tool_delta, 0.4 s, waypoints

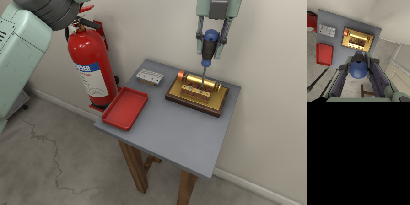R 122 318 424, 0 100 0, 98 0 -20, 31. Base. Camera 547, -4 78 62, 100 5 0

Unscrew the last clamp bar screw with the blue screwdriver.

R501500500500500614491
